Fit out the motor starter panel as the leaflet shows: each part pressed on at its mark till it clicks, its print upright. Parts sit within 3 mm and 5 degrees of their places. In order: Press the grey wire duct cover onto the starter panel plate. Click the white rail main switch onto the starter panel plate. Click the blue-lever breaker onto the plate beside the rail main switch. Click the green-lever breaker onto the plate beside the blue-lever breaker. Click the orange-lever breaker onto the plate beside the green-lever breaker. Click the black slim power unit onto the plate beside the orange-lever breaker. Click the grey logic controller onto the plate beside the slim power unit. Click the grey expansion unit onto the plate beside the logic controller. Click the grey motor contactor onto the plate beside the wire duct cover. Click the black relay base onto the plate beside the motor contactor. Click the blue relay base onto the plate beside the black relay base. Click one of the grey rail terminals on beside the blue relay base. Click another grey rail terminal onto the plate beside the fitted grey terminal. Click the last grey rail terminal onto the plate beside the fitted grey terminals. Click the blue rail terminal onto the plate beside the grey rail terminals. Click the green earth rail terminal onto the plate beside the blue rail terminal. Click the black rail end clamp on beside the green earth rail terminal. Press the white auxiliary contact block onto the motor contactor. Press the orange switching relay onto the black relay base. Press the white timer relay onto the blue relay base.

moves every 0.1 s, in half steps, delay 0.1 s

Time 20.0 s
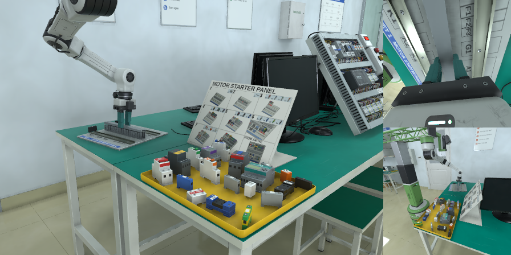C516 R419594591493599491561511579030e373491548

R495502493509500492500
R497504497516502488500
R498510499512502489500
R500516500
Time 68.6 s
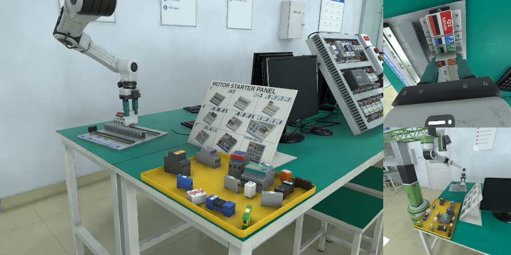C516 R424585613500600500560500580044e380488555

hold
hold
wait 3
R499504502
R497510503498502499500
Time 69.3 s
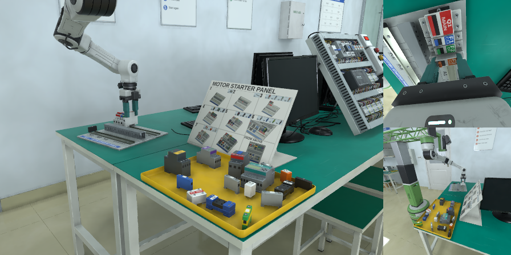C516 R424586613500600500560500580044e381488555

R497514503
R499514502
R500516500
R500518500
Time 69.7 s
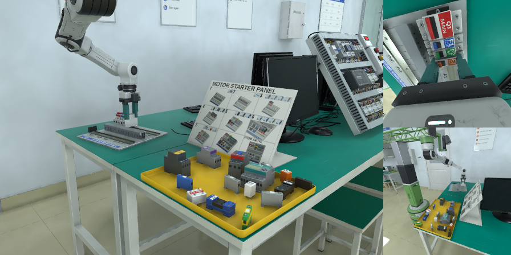C516 R423589614500600499561500579044e382491554

R501518498
R501520498
R501522498
R501520498
R501512498e503500503
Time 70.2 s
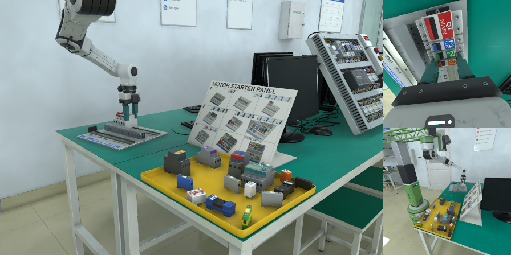C516 R423590614500600500561500580044e382491554

R501504498
R501498498
R501494498
hold
hold
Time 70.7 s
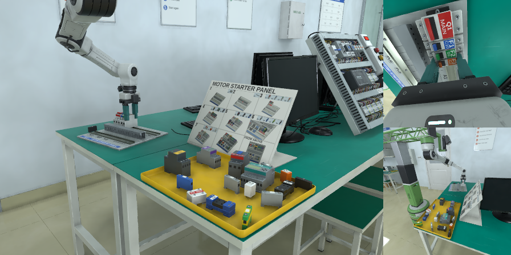C516 R423590614500600500561500579044e382490555

R501496498501500498510
R501500498501500498509
hold
hold
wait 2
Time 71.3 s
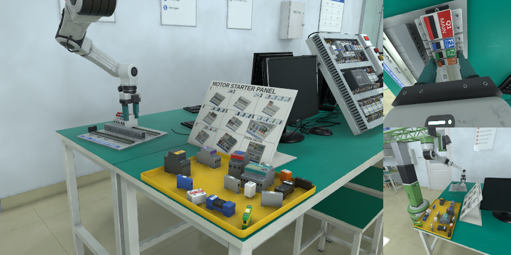C516 R424590613500600500561500579053e382491555

hold
hold
R498476499
R500450497500500500504
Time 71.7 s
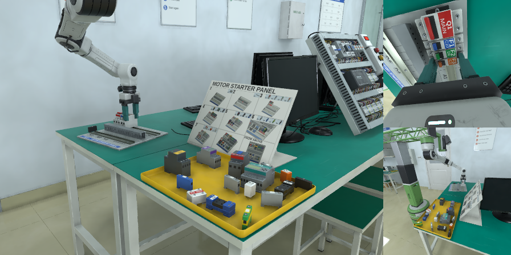C516 R424588613501600500561499580053e381490554

R502426494500498500500
R507420485500496500500e476444497
R520440456500486500500e474448493
R534470424498476499500e475464489
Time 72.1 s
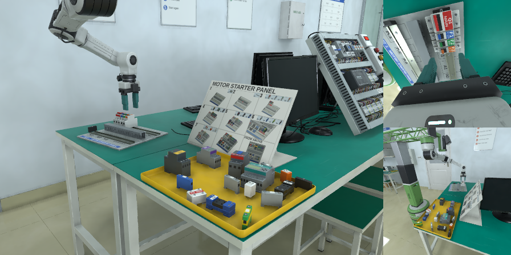C516 R425574609501600501557499582057e375479553

R548492399498468499500
R554500386499464502500
R557504380499464502500
R557504380498462499500e500498500
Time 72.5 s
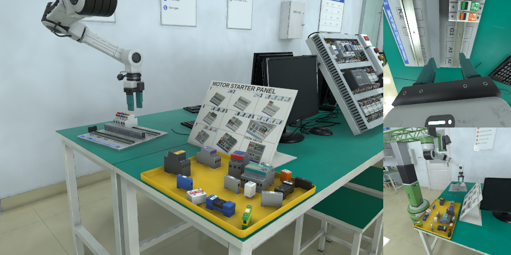C516 R438573583500600501532499595057e372476551

R557504380498462499500e509506505
R557502380497462500500e518514510
R557502380497462500500
R555504378500462500500
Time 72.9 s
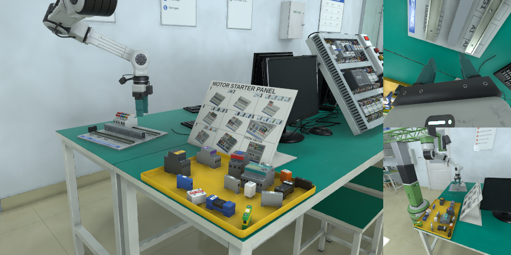C516 R448573561500600500508500600057e374478553

R557504380500462500500
R557502380497462500500
R555502381497462500500
R555502381500462500500
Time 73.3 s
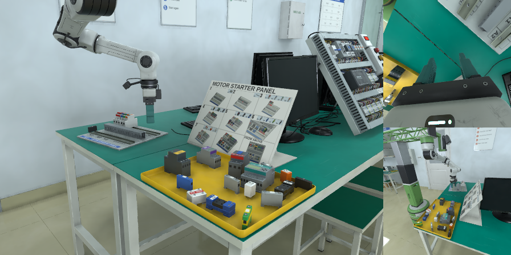C516 R462574533501600500477500597057e383492555

R555502381500462500500
R557502380499462502500
R557504380499462502500
R557504380500462500500
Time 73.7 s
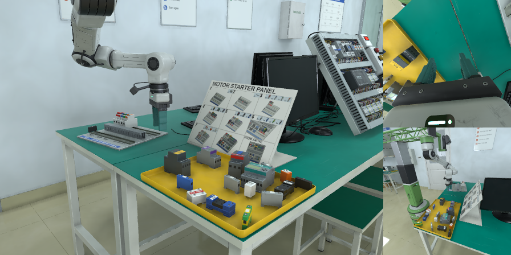C516 R473575511500600500455500589057e402514553

R555502381500462500500e623586471
R553504384500464500500e643552484
R547512400500468500500e634528489
R536520422498474499500e593528478
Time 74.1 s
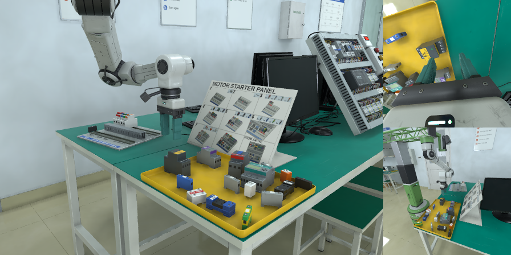C516 R485577485500600500432500573057e429527549

R521524455498486499500e542522479
R509522481498494499500
R501512496
hold
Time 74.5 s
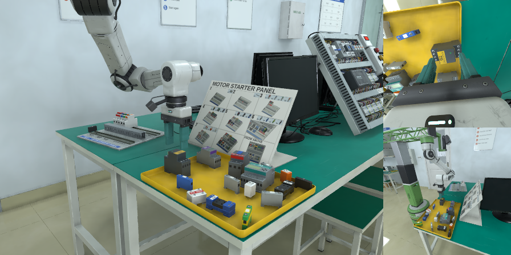C516 R487581481500600500428500570057e435530545

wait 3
R500500500
hold
hold
R502512501502500501500
R503526500
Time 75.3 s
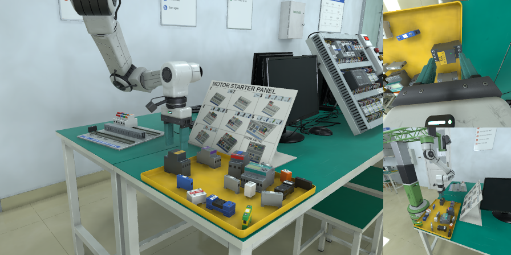C516 R487582481500600500428500570057e434530545

R501534498
R498534499
R499528502
R500518500
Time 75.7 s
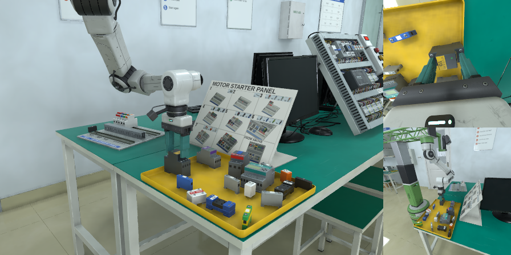C516 R487588481500600500428500570057e433531545

hold
R500502500
hold
R500500500500500500460
R500500500500500500460
R500500500500500500460
hold
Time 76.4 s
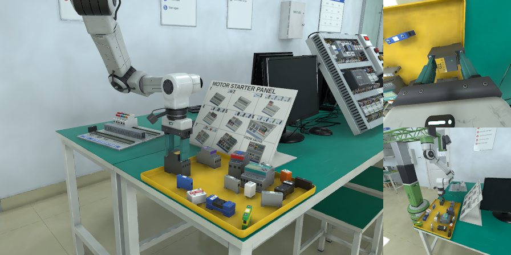C516 R487590481500600500428500570057e433531544

hold
R500500500500500500460
R500500500500500500490
R500500500500500500490
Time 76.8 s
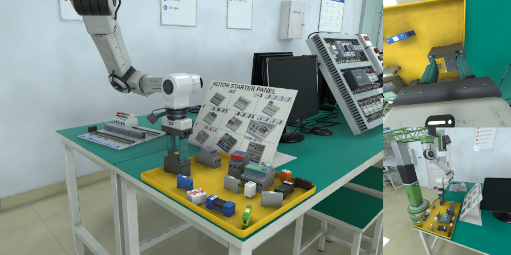C516 R487590481500600500428500570044e433531544

R500500500500500500490
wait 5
R500476500
R499452502
R493438515500494500500
R484440537500486500500e487462536
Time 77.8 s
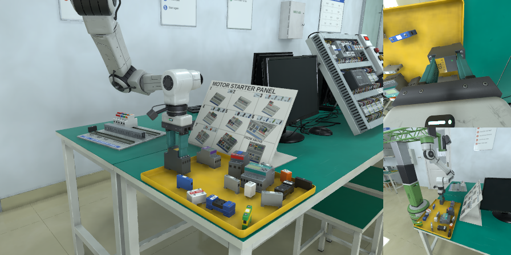C516 R487583482500600500428500569044e433530546

R469458569500474500500e451438553
R459478597500464500500e403434548
R450490613500458500500e369440529
R447492616500454500500e362444513
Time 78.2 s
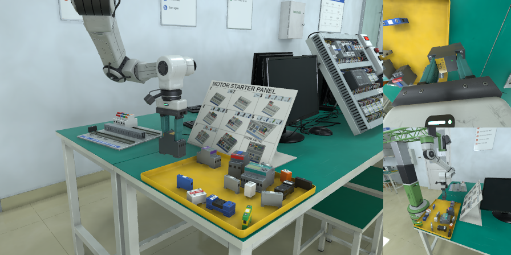C516 R478576501500600500413500549044e415517555

R446494617500454500500
R447492619502456501500e375460476
R447492619502456501500
R449492617500454500500
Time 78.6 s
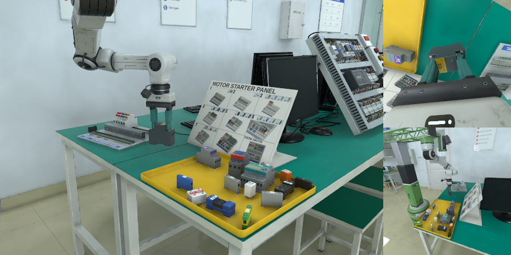C516 R468575522500600500403500522044e389508551

R449494617500454500500
R449494617500456500500
R447492619502456501500
R447492619502456501500e463480481
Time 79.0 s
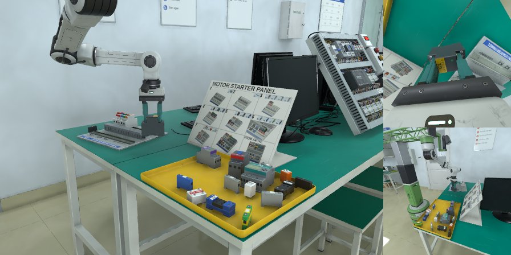C516 R456573550500600500401500485044e374503544

R450492618501456498500e475484486
R450492618501456498500e481486491
R447494619502454501500e491490498
R449496617502454501500e502494504
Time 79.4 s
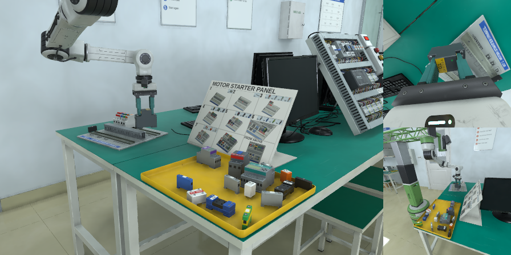C516 R446572572500600500409500458044e370500542

R450500616500456500500e508496509
R451504611501458498500e515500513
R459512597503464500500e518502516
R467520577502470501500e522504517
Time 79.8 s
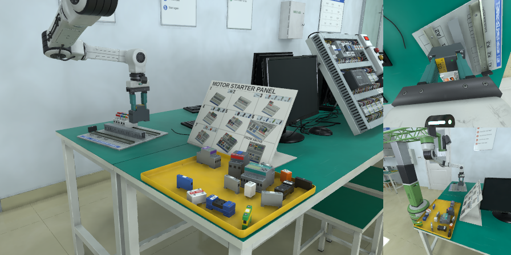C516 R434573598500600500430500429044e373500545

R476532558502478501500
R482538545502484501500
R490538523502490501500
R498528509
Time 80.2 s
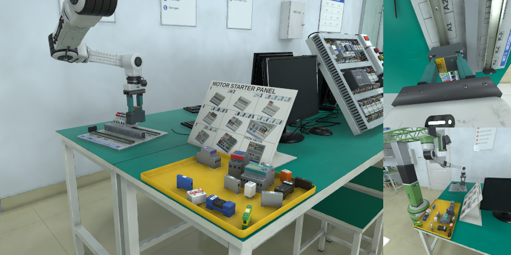C516 R430580608500600500439500421044e378503547

R500514500
hold
hold
hold
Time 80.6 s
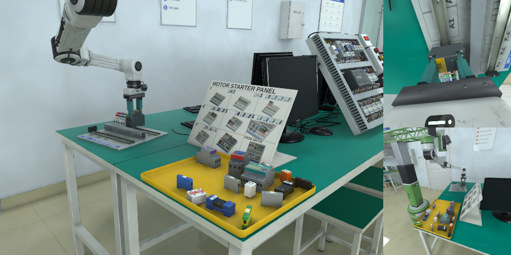C516 R430583608500600500440500420044e379504547

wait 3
R503504500498500499500
R503510500
R502514501
R499514502
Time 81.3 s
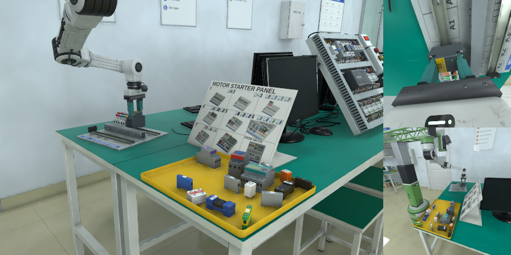C516 R430586609500600499440500420044e380505547

R500516500
R501516498
R501516498
R501520498
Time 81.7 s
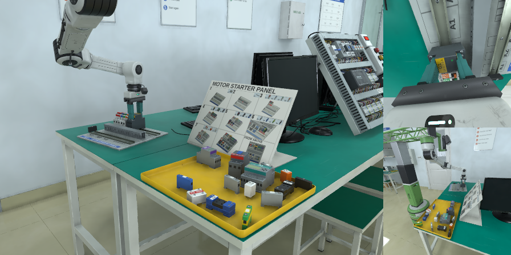C516 R430587609500600499440500420044e381506547

R501522498
R501518498
R501512498
R501504498
R501498498e497494500
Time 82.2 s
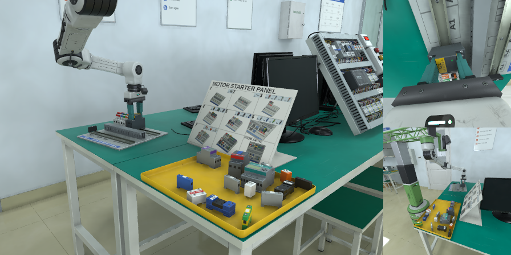C516 R430587608500600500440500420044e380507546

R500494500
R500492500
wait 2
R500496500501500498510
R501498498501500498509
hold
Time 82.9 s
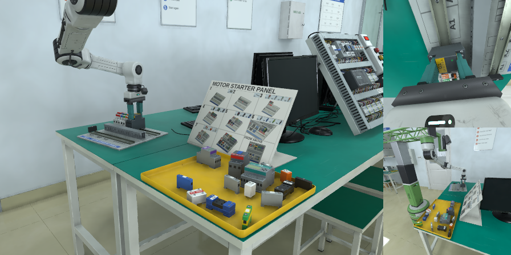C516 R430587608500600500440500420044e380506547

hold
R500500500
hold
hold
hold
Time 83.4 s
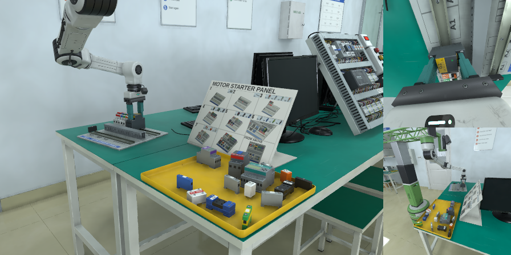C516 R430587608501600500440500420053e380506546

hold
R498478499
R501450498
R507418492500506500500e478462504
R517400480500514500503e473450506
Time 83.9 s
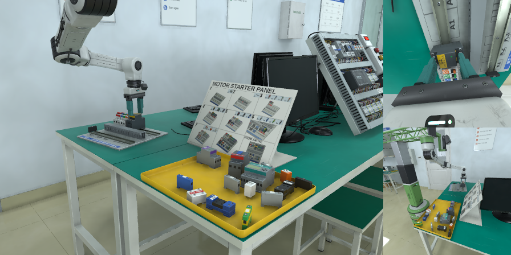C516 R431578608501600500438501421053e377502547

R534398458500526500500e475450505
R549412437500536500500e482456506
R564440418499548502500e492470506
R571466406497556500500e505486510
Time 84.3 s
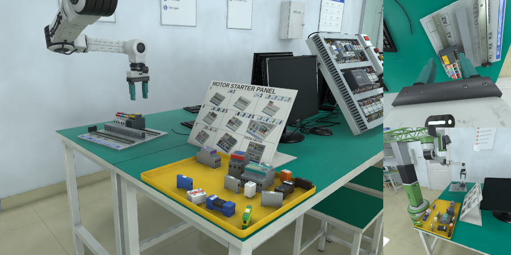C516 R442559593500600501418501443056e373493548

R579490399497560500500e515498513
R579504399498560499500e527504518
R579514399500560500500e534508522
R579516399500560500500e546512527
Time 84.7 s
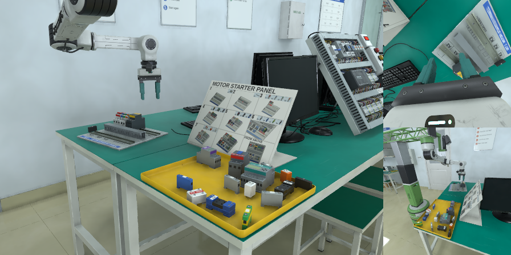C516 R457559575500600500402500478056e378493551

R579518399500560500500e556514530
R579518399497560500500e566514534
R578516401498560499500e575514533
R578516401500560500500
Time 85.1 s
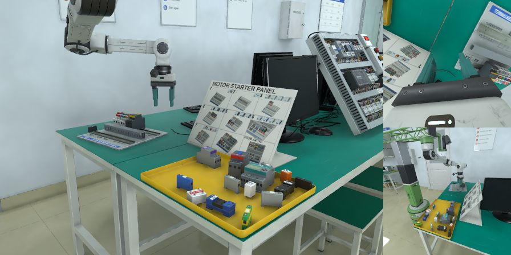C516 R476563551500600500404500528056e392496558

R577516400500560500500
R578518398500560500500
R578518401500560500500e619516521
R579518399500560500500e624514515
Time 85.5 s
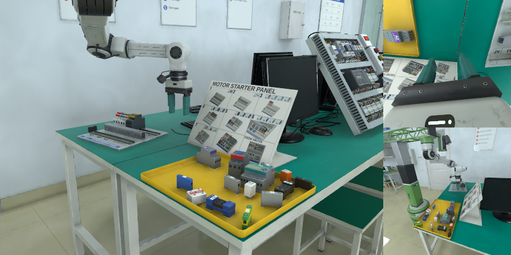C516 R490567533500600500422500562056e414500564

R578516401498560499500e629514504
R577516400498560499500e631514492
R578516401500558500500e635512482
R578516401500558500500e635512469
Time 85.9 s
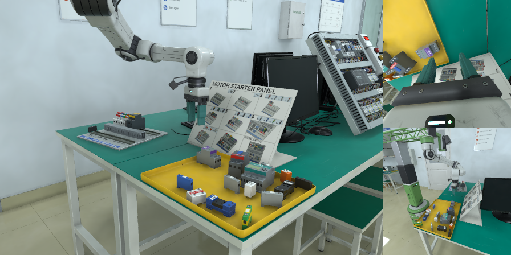C516 R507571512500600500456500590056e443503563

R578518401500560500500e632510461
R577518400498560499500e627506451
R577516400498560499500e622502442
R578516401500560497500e614500432
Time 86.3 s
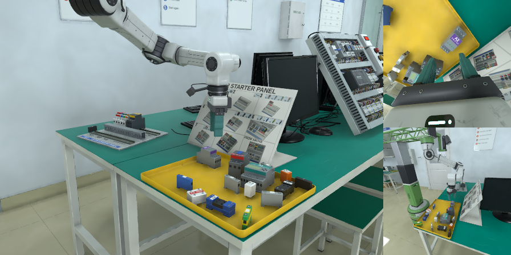C516 R524574491499600500499500600056e471504553

R578518401500558497500e609500423
R577520402501558498500e601500418
R570520413500552500500e584502419
R561520423498546499500e567500426
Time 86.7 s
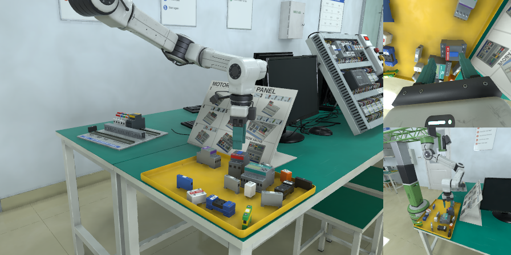C516 R540579471499600500539500592056e492504536

R549522437498538499500e551500435
R540524450500530497500
R526522470500518497500
R512518486498510499500
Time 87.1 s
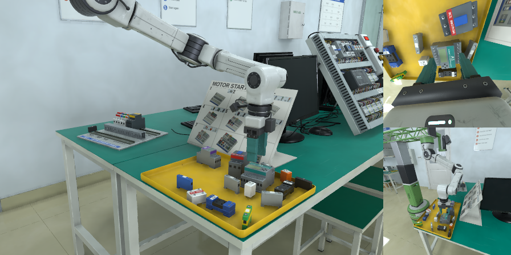C516 R548584460500600500559500581056e501505524

R503510497
hold
hold
hold
hold
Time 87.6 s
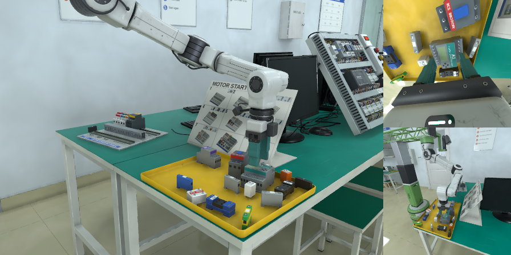C516 R549585459500600499560500580056e501506523

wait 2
R502512501503500500500
R502524501
R500532500
R500532500
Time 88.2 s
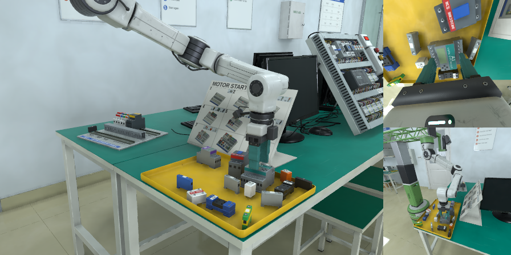C516 R549589460500600501560499580056e500507522

R500526500
R500516500
R500508500
hold
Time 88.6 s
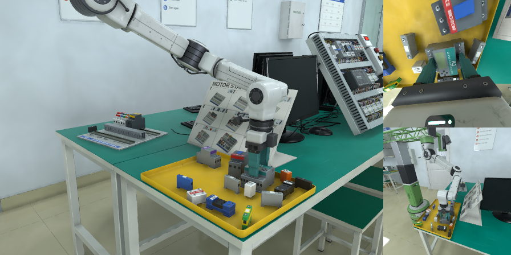C516 R549594460500600501561499580056e500510521

hold
R500498500500500500460
R500500500500500500460
R500500500500500500460
hold
R498500499500500500460
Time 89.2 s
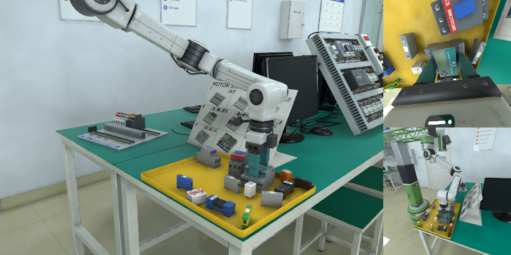C516 R549594460500600501561499580046e500510521

R500500500500500500460
R500500500500500500490
R500500500500500500490
R500500500500500500490
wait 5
R500476500e506484508
R500450500e508470515
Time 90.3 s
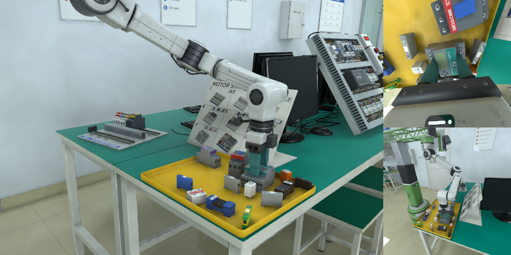C516 R549592460500600501561500580044e500509521

R500416500e511458520
R498396499e510450525
R495398506e508450528
R487414518
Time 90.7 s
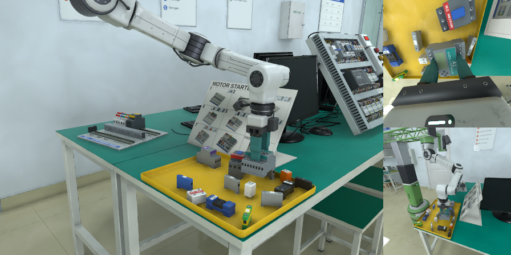C516 R549573460500600501561499580044e502499526

R466450545
R448480569
R434500588e428496583
R427506596e417492587
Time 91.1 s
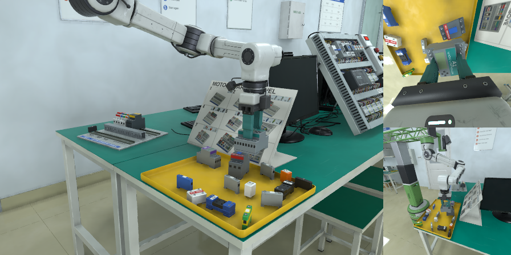C516 R541567471500600500560499580044e492496540

R423508600e407494583
R423508600e401490578
R425506602e393488571
R425508602e388484565
